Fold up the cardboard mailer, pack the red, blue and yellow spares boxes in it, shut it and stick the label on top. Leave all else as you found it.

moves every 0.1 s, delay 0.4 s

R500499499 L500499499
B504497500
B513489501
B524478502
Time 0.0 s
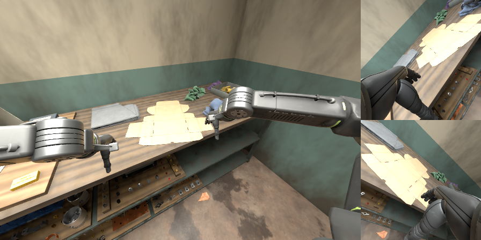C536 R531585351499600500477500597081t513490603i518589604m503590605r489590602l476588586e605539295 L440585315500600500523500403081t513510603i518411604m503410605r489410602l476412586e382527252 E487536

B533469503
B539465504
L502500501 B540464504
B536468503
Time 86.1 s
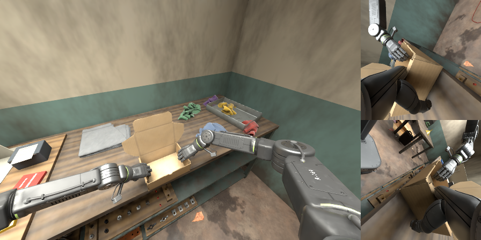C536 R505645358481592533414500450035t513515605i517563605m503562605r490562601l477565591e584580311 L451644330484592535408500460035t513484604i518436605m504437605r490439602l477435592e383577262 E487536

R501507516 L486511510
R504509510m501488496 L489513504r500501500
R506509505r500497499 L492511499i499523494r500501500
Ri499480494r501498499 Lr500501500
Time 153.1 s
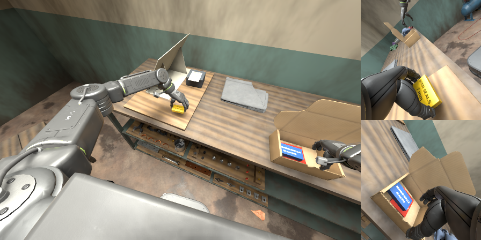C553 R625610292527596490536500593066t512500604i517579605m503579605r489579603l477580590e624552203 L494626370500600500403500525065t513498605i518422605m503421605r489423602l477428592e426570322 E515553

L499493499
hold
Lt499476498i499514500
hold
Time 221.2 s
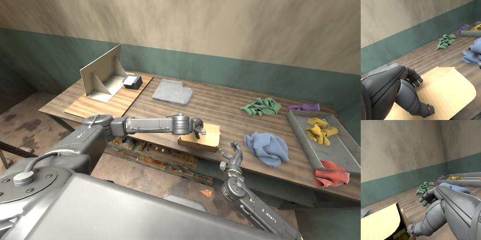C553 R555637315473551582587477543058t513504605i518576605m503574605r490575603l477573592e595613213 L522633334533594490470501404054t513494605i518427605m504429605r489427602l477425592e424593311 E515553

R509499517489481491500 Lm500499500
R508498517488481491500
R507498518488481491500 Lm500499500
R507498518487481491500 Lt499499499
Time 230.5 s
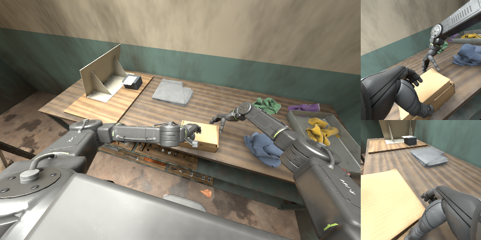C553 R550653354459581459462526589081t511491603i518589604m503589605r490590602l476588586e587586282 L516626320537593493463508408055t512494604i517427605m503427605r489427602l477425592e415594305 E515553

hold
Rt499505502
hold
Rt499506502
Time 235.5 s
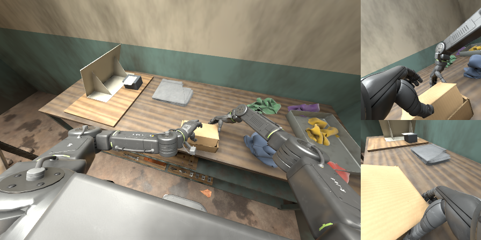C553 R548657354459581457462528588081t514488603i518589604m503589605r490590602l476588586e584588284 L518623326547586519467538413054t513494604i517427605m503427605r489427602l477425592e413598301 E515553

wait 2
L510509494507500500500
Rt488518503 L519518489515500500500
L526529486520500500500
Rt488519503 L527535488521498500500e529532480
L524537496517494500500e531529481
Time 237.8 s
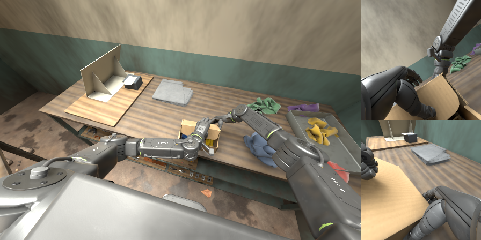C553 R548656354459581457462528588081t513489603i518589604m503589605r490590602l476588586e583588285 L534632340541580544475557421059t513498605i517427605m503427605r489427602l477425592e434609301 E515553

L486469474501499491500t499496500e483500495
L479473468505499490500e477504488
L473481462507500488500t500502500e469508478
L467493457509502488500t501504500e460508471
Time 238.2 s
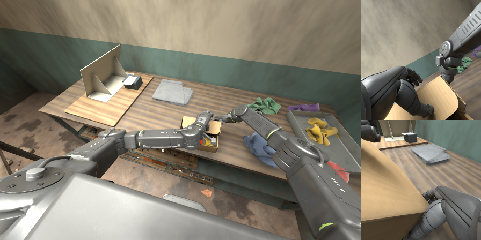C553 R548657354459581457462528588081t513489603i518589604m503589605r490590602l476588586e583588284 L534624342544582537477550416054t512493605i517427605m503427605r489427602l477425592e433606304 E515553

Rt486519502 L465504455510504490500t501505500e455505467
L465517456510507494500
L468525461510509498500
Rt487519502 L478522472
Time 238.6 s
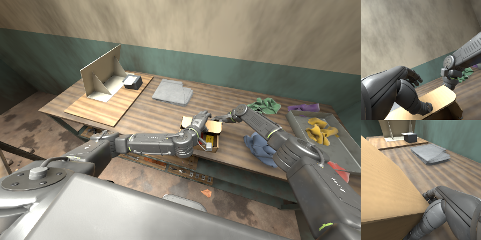C553 R548656354459581457462528588081t513489603i518589604m503589605r490590602l476588586e584588284 L527614330555573541485557419051t512490605i517427605m503427605r489427602l477425592e422607298 E515553

L488513485503504500500
hold
hold
hold
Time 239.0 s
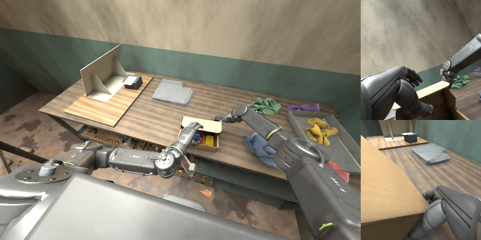C553 R548656354459581457462528588081t512489603i518589604m503589605r490590602l476588586e584588285 L517617318562564545485566427055t512494605i517427605m503427605r489427602l477425592e411607289 E515553

hold
L501506500497501507500t500496500i500506500m500505500r500505500l500505500
L502512501494502514500
L503516501491502519500t500496500i500505500m500505500r500505500l500504500
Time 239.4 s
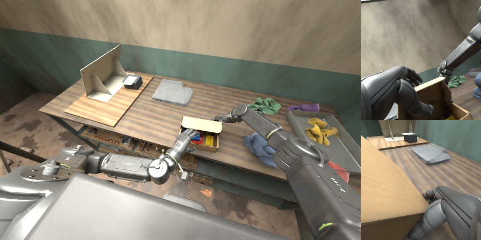C553 R548656354459581457462528588081t513489603i518589604m503589605r490590602l476588586e584588285 L514621314564563544482568429055t512494605i517427605m503427605r489427602l477425592e407607286 E515553

L504518501490502521500t500497500i500505500m500505500r500505500l500504500
L504520501490503521500t500496500i500505500m500505500r500505500l500505500e515495520
L505522502490503521500t500496500i500505500m500505500r500505500
L504525503492503518500t500496500i500504500m500505500r500505500l500504500
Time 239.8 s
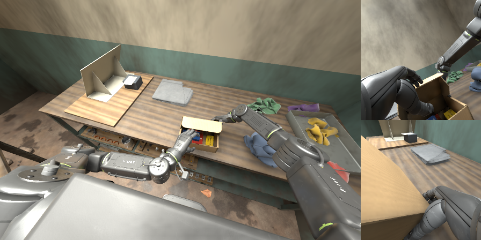C553 R548656354459581457462528588081t513489603i518589604m503589605r490590602l476588586e584588285 L514624314556573540473561426046t513491605i517432605m503432605r489431602l477430592e408606288 E515553

L504527505494502514500t500496500i501504500m500505500r500505500l500505500
Rt488520502 L503526510496501508500t500495500i501504500m500505500r500505500l500505500
L503523515t500495500i500504500m500505500r500505500l500505500
L503520520t500495500i500504500m500505500r500505500l500505500
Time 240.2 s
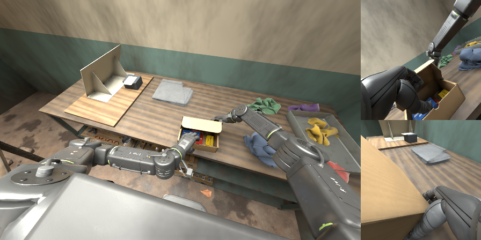C553 R548656354459581457462528588081t513489603i518589604m503589605r490590602l476588586e584588285 L515631315540587530460546421037t513487605i517437605m503437605r489437602l477435592e412605293 E515553

L502519524t500495500i500504500m500505500r500505500l500505500
L502518526t500494500i500504500m500505500r500505500l500505500e504496507
Rt488519502 L503517527t500494500i500504500m500505500r500505500l500505500
L503516528t500494500i500504500m500505500r500505500l500505500
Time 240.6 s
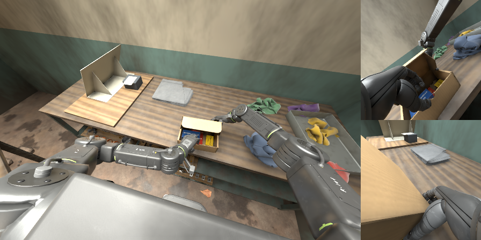C553 R548656354459581457462528588081t513490603i518589604m503589605r490590602l476588586e584588285 L516640318532591526455539420026t513482605i518442605m503443605r489443602l477441592e415606295 E515553

L504516528t500494500i500504500m500505500r500505500l500505500
L504517528t500494500i500504500m500506500r500505500l500505500
L504518527t500494500i500505500m500506500r500505500l500505500
L503520527t500494500i500505500r500505500l500505500
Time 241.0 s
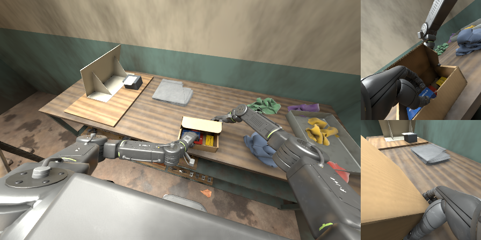C553 R548656354459581457462528588081t513489603i518589604m503589605r490590602l476588586e584588284 L517646327532591526455538420014t513475605i518447605m503450605r489449602l477447592e416605297 E515553

L503521524t500494500i500505500l500504500
L503521517i500505500e511503503
L502519510500500501500t500495498i500502499m500502499
Rt487519502 L501518505t500492497i499504498
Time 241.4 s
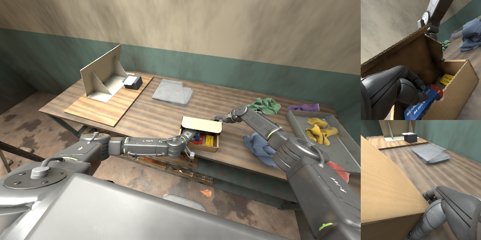C553 R548656354459581457462528588081t513489603i518589604m503589605r490590602l476588586e584588284 L518653338532591525454538420000t513467605i518453605m503457606r489456602l477454592e420605299 E515553

L501516502t500494498i499503499
L503512500
L506510499t501493498i500506498m501502500
L510510499t501490496i500509497m501504499
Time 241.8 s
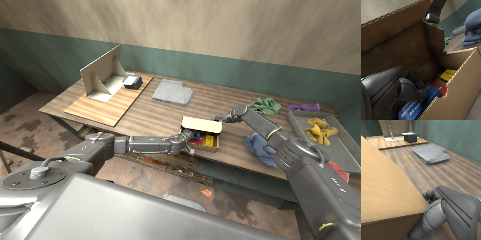C553 R548656354459581457462528588081t513489603i518589604m503589605r490590602l476588586e584588284 L519659342532591525454538420000t513464605i518456606m503458605r489458602l477456592e422606299 E515553

Rt489517501 L512510499t501491496
L513510498i499508497
Rt490518502 L512508497t501491496
L509499496
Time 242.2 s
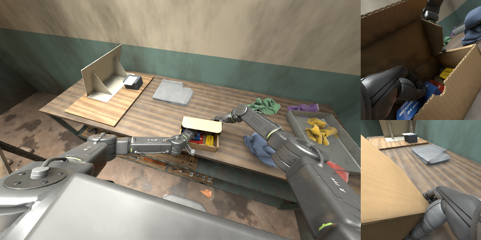C553 R548656354460581457462528588081t511491604i518589604m503589605r490590602l476588586e584588286 L520661343531591526454539420000t512460604i518454606m503458604r489458602l477456592e425607300 E515553

Rt490518502 L505490495
Rt490518502 L500480490
L495472483e486492503
L493471473t501492497e484492500
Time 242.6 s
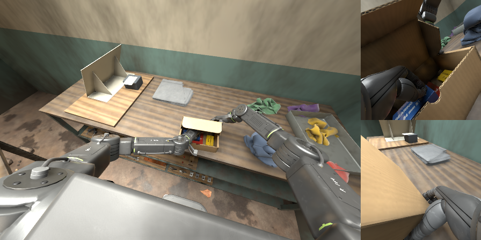C553 R548656354459581457462528588081t512489603i518589604m503589605r490590602l476588586e584588285 L523661342531591526454539420000t513460603i518455606m504460603r489458602l477456592e428608300 E515553

L492472468e485494498
Rt488519502 L492473465i499507497m500502499e486497495
Rt488519502 L491473462t501492497e486499494
L491474460t501495498i499505498m500501499e488501492
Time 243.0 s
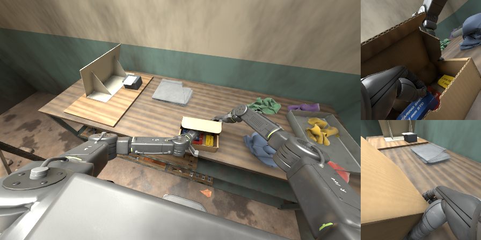C553 R548656354459581457462528588081t514489603i518589604m503589605r490590602l476588586e584588284 L522654338531592526454538420000t513460603i518455606m503459605r489458602l477456592e425607300 E515553

Rt487519502 L491476461t500498499i499503499m501500500e490502492
L494483472i500503499m500500501e494502494
Lm500501500e497501497
Lm500501500
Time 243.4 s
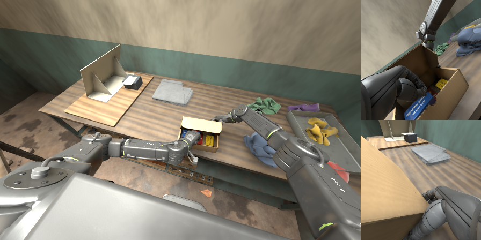C553 R548656354459581457462528588081t514489603i518589604m503589605r490590602l476588586e584588284 L519645326531591526454538420000t513461604i518455606m503459605r489458602l477456592e420605298 E515553

Lt500497499
hold
Rt488518502
L500504507
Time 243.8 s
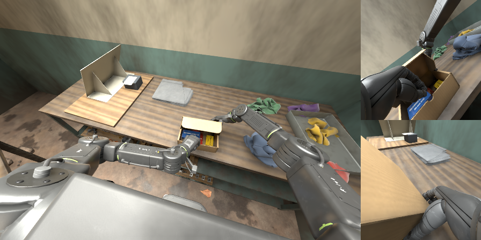C553 R548656354459581457462528588081t513490603i518589604m503589605r490590602l476588586e584588285 L518640317531591526454538420000t513462604i518455606m503459605r489458602l477456592e417606296 E515553

Rt487518502 L499513520
L499521532
Rt487517502 L498526539e501495507
L499527539e504496507
L500527537e507498507
Rt487518502 L502526534e510501505
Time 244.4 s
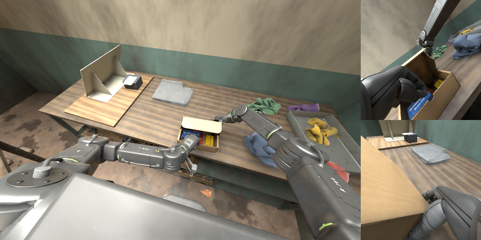C553 R548657354459581457462528588081t513489603i518589604m503589605r490590602l476588586e584588285 L518641320531592525454538420000t513462604i518455606m504459605r489458602l477456592e417606297 E515553

L502527530e511503503
L502525523e511505501
L501522514e509505499
Rt487518502 L500520507
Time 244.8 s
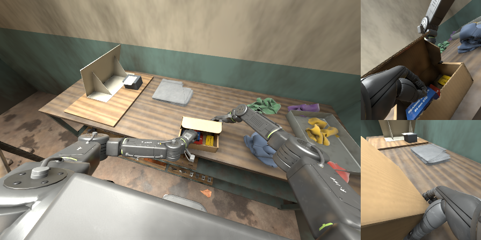C553 R548656354459581457462528588081t513489603i518589604m503589605r490590602l476588586e584588284 L517651334531592525454538420000t513462604i518455606m504459605r489458602l477456592e419604299 E515553

L500518502
Rt487519502 L500514500
L500514500t500493497i499505498m500501500
Rt488518501 Lt502482491i498512495m500505498
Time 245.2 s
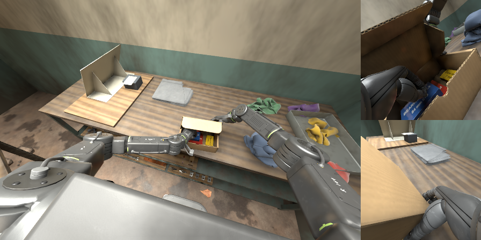C553 R548656354459581457462528588081t513489603i518589604m503589605r490590602l476588586e584588284 L518659341531592525454538420000t513462604i518455606m504459605r489458602l477456592e422606299 E515553

Rt489517501 Lt504472483i498518491m500508496
Rt489516501 Li498519491
Rt489516501 Lt505475485m501508498
Lm502507498
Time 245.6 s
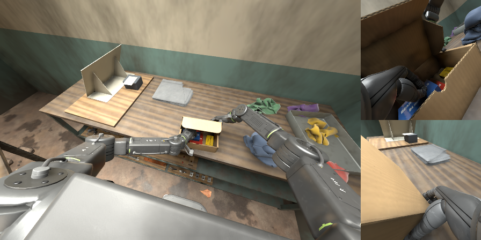C553 R548656354459581457462528588081t511491604i518589604m503589605r490590602l476588586e584588286 L518661343532591527454539420000t513461603i518454606m504458604r489458602l477456592e423607300 E515553

Rt489516502
Lt505480487r500499501
Rt489515501 Li498515492
Rt489514501
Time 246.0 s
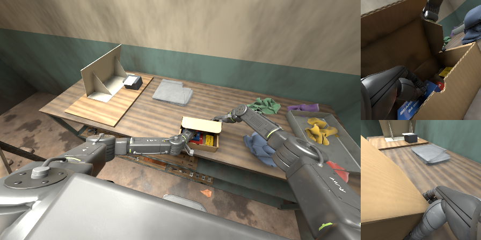C553 R548656354459581457462528588081t512490603i518589604m503589605r490590602l476588586e583588286 L518661343531591527454539420000t511455601i518456605m502459602r489459601l477456592e423607300 E515553

Lt503487492i499511495m502505499
L500512499t502496497i500506499m502503501
Rt490513501 L502512499t500505501i499500501m501501502
L505511498t499508502i498497501m500500502
Rt490512501 L506511498
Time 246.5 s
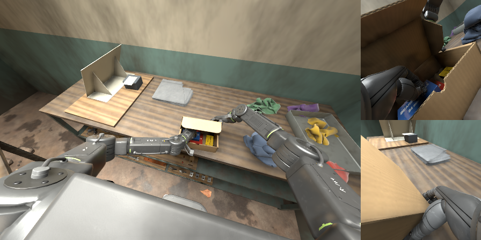C553 R548656354459581457462528588081t512490603i518589604m503589605r490590602l476588586e583588285 L518661343531591527454539420000t511453600i518458604m502459602r489459601l477456592e423607300 E515553

Rt490512501 L508511497t499506502m500499503
Rt490511501 L509510497i501499500
Rt491510501 L510510496t498505501
L510510496
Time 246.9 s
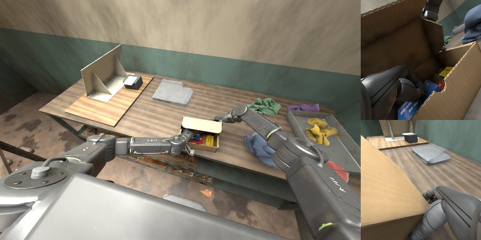C553 R548656354460581457462528588081t512489603i518589604m503589605r490590602l476588586e584588285 L519661343531591527454539420000t512455600i519458606m503461602r490460601l477456592e424607299 E515553

Rt491509500 L509510496i501498501
Rt491508500 L509510497t497505501
Rt491507500 L508510497m499496504
Rt489506499 Lt496505500i501497500
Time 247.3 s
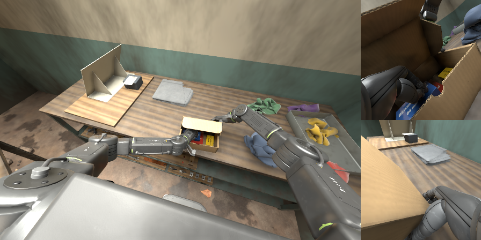C553 R548656354460581457462528588081t512489603i518589604m503589605r490590602l476588586e584588285 L520661343530591527454539420000t513456600i520459605m504463601r490460601l477456592e425607299 E515553

hold
Li502496501
Rt491507500 Lt496505501
hold
